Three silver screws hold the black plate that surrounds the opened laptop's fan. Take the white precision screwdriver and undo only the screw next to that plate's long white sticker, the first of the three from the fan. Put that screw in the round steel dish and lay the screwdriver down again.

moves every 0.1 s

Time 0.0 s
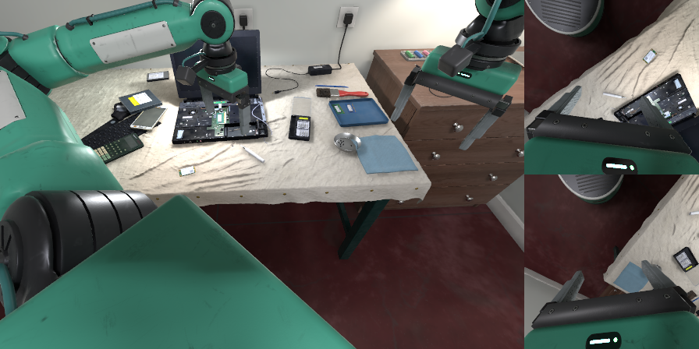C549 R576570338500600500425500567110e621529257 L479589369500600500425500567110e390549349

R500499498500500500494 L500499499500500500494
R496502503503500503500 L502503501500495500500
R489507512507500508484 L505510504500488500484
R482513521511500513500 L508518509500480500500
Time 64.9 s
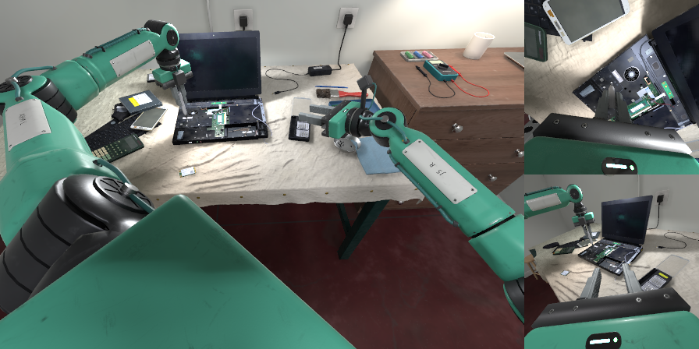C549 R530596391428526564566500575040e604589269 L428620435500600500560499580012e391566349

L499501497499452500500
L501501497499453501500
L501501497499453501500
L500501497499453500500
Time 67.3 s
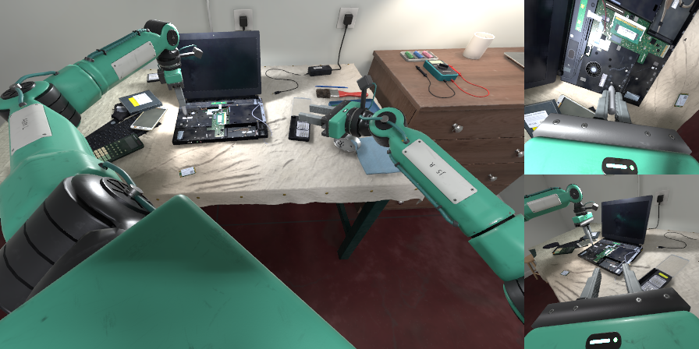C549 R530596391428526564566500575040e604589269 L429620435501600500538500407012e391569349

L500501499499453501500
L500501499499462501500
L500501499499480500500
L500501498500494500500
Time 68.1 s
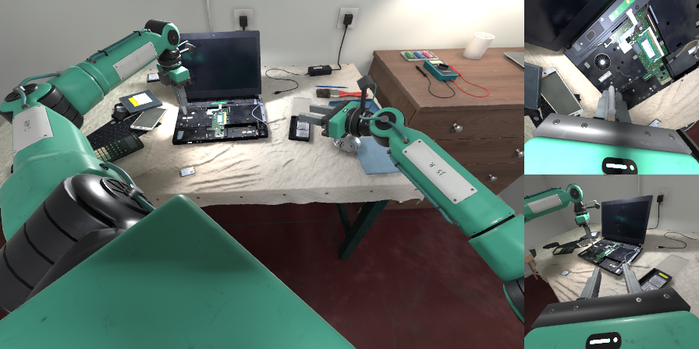C549 R530596391428526564566500575040e604589269 L429619435500600500573500432012e392570349

L500494498500525499500
L500495498501548499500
L499498497502559499500
L500499497502561500500
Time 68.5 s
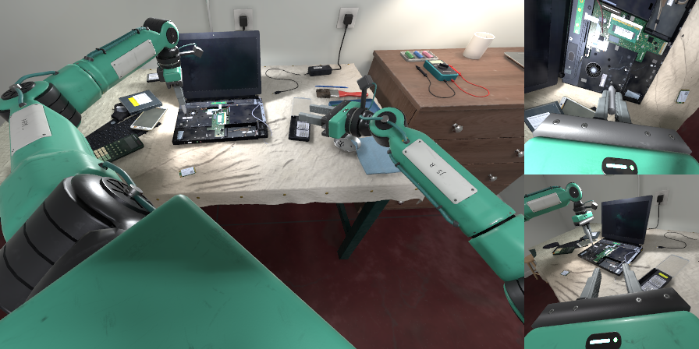C549 R530596391428526564566500575040e604589269 L429618435500600500514500401012e391569349

L500499497501561500500
L501498497501561500500
L499499498501561499500
L499499498501561499500
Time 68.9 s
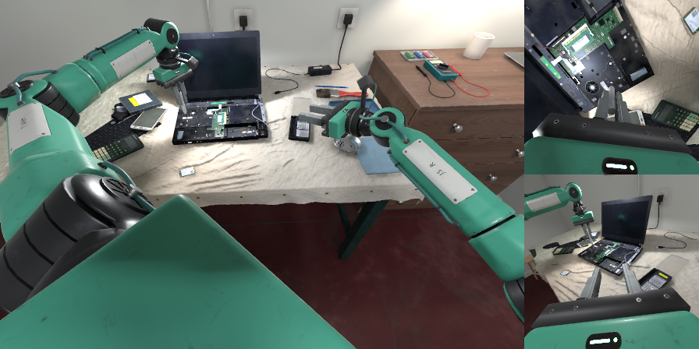C549 R530596391428526564566500575040e604589269 L429619434500600500432500427012e391568349

L499498498501562500500
L500498498501562500500
L499498498501561499500
L499499499501561499500
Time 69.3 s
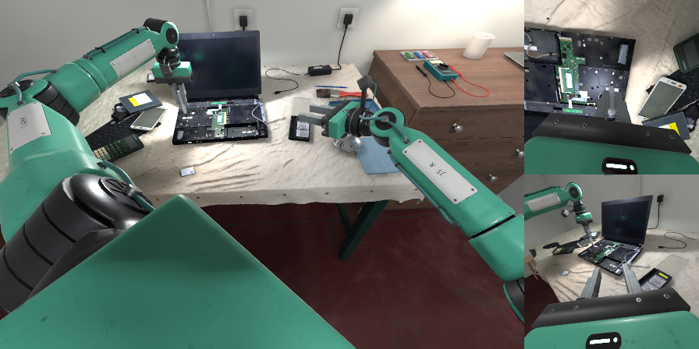C549 R530596391428526564566500575040e604589269 L429618434501600500400501509012e391568349

L499498498502561500500
L499498498502561500500
L499498499501560500500e502499501
L499499499501561499500
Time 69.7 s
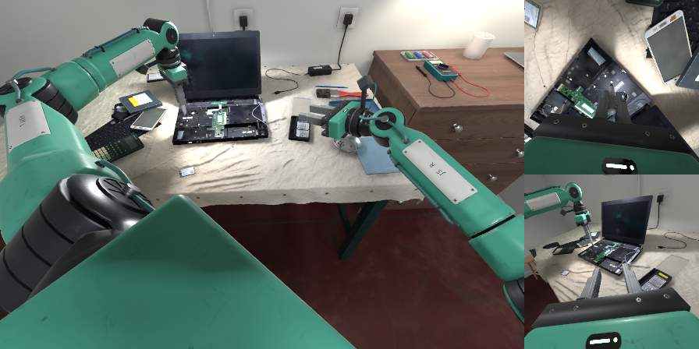C549 R530596391428526564566500575040e604590269 L428619435500600500445500583012e391567349

L500498500501561499500
L499499499501561499500
L500499498502561500500
L500498499502561500500
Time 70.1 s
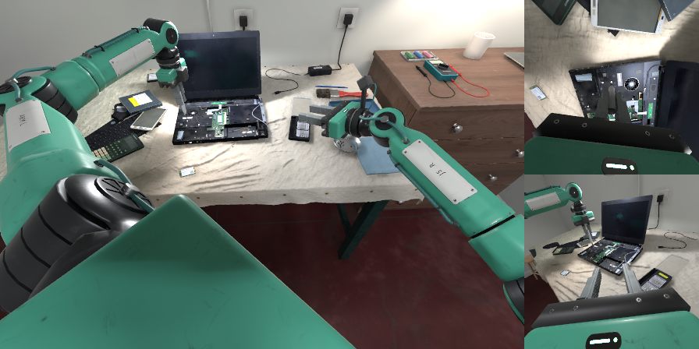C549 R530596391428526564566500575040e604590269 L428619435500600500530500595012e391566349

L500498500501561499500
L501499499501562499500
L500499499502560499500
L500498498502561499500
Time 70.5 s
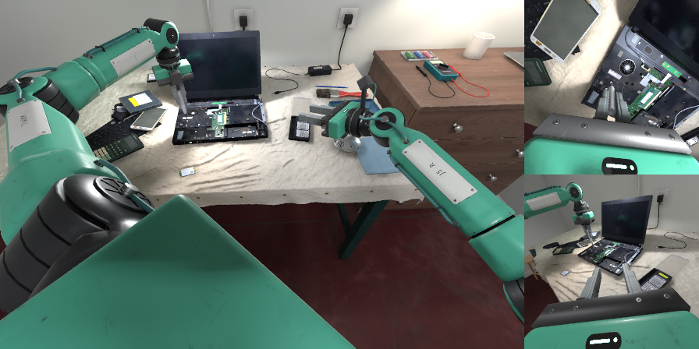C549 R530596391428526564566500575040e604590269 L428619435500600500594500535012e391567349

L501498499501561499500
L502499499501557500500
L501499499501537500500
L500499498501514500500
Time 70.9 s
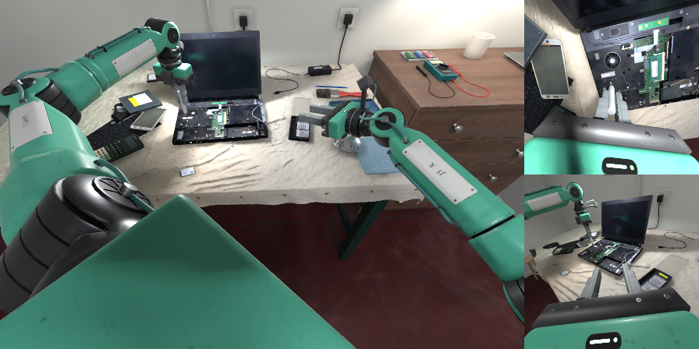C549 R530596391428526564566500575040e604590269 L429619435500600500596500471012e392568350

hold
hold
hold
L499499498
L499500498500497500500
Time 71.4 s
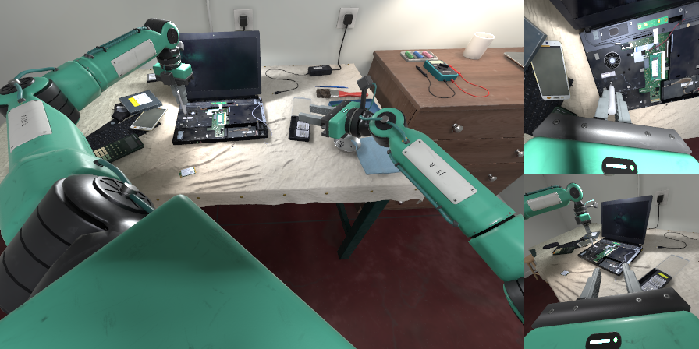C549 R530596391428526564566500575040e604590269 L429619435500600500596500471012e392567350

L498500497500481500500
L499500497500463500500
L499500498499454500500
L500500498499453501500
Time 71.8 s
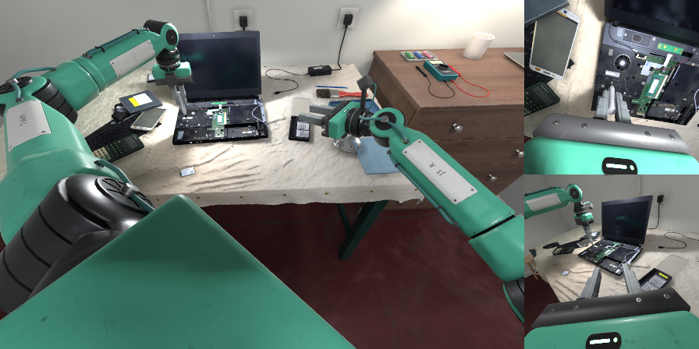C549 R530596391428526564566500575040e604590269 L428620435500600500597500523012e391567349

L500501498499452501500
L499501498499452500500
L499501498499453500500
L500501498499453501500
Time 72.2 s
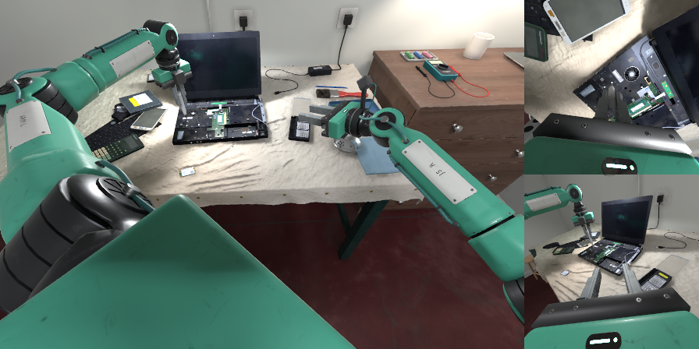C549 R530596391428526564566500575040e604590269 L428620435501600500560500580012e391567349

L500501498499452501500
L500501498499452501500
L499501498499453500500
L499501498499453500500
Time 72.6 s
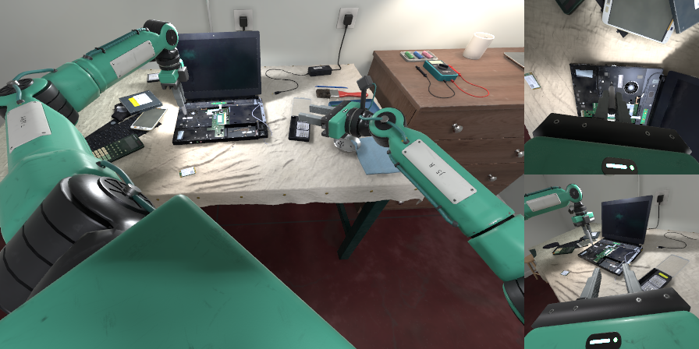C549 R530596391428526564566500575040e604590269 L428620435501600500495500600012e391568349

L499501498499453501500
L499501498499453501500
L499501498499453501500
L500501498499453501500
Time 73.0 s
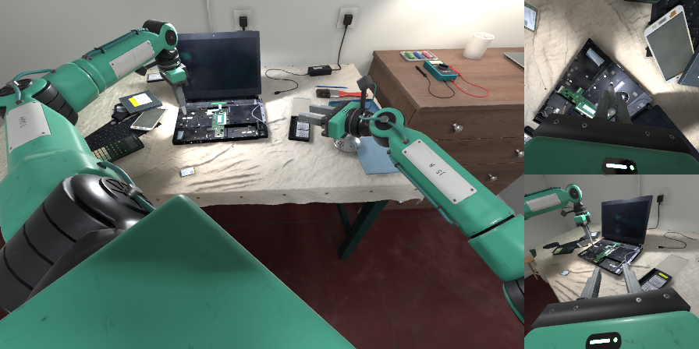C549 R530596391428526564566500575040e604590269 L428620435501600500432501573012e391568349

L500501497499453501500
L500500497499453501500
L500501497499452501500
L501501498499453501500
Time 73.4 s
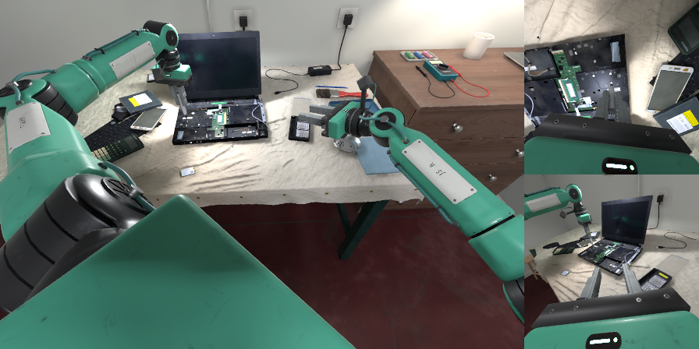C549 R530596391428526564566500575040e604590269 L428620434500600500401500512012e391568349

L501500498499453501500
L500501498499453500500
L500501498499453500500
L500501498499453500500
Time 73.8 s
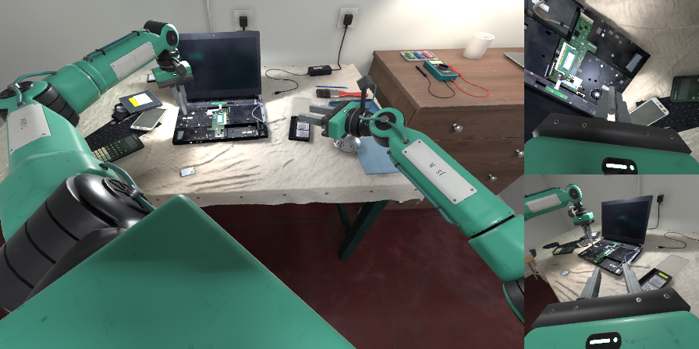C549 R530596391428526564566500575040e604590269 L429620435500600500416501446012e391569349

L501500498499453501500
L501501498499453501500
L500501498499453500500
L500501499499453500500
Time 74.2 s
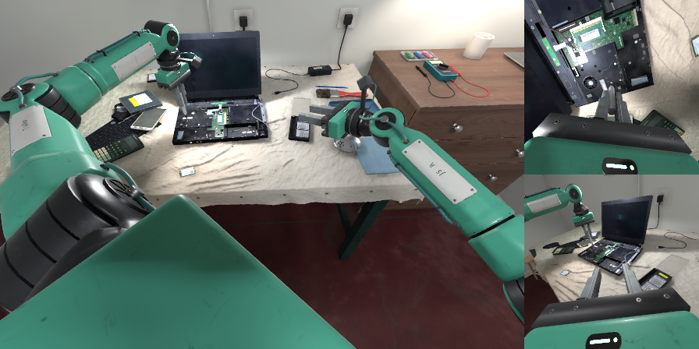C549 R530596391428526564566500575040e604590269 L429620435500600501469501405012e391570349

L500500498499453500500
L500500499499452501500
L499501498499452500500
L499501498499453500500
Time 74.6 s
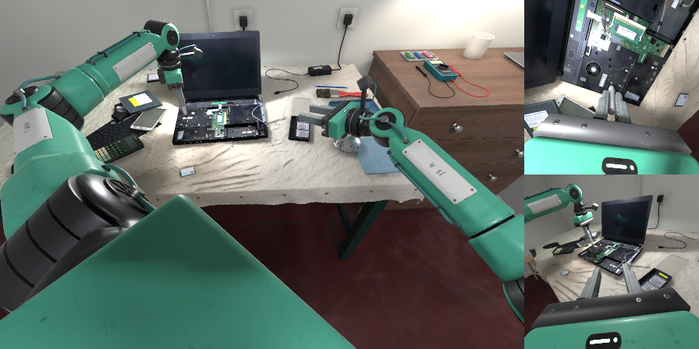C549 R530596391428526564566500575040e604590269 L429620435501600500538500407012e392571349

L499500499499453500500
L500500499499462501500
L500501499499479501500
hold
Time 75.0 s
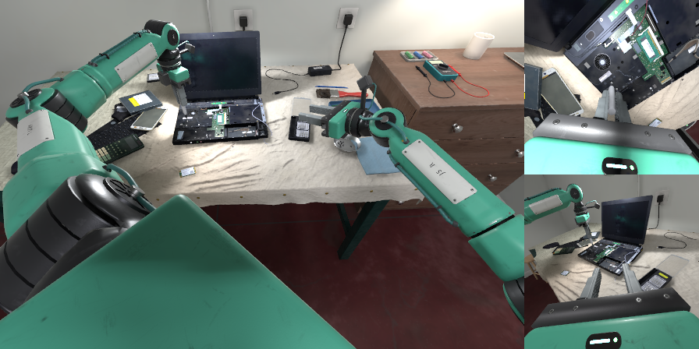C549 R530596391428526564566500575040e604590269 L429620435500600500574500432012e393573350

hold
L500497498
L500494498500504500500
L500494498501525500500
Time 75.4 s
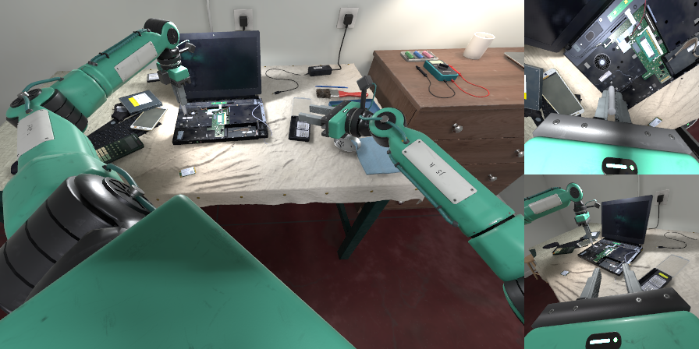C549 R530596391428526564566500575040e604590269 L429619435500600500570500428012e393573349

L500496498501548499500
L500498497501560499500
L500499497501561499500
L499499497502560499500
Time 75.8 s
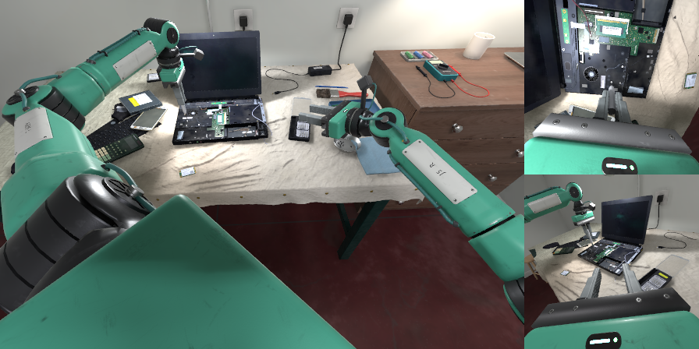C549 R530596391428526564566500575040e604590269 L429619435500600500492500400012e392571349

L499498497502561499500
L500498498501562500500
L500498498501562500500
L499499498501561499500
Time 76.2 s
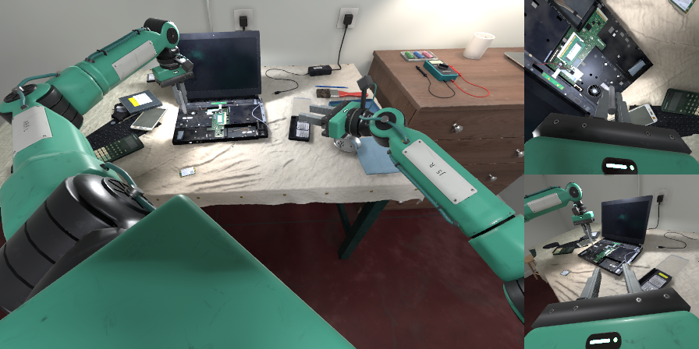C549 R530596391428526564566500575040e604590269 L429618434500600500417500445012e392570349

L498498497502561499500
L499498497502561500500
L500498498501561500500
L500499499501561500500
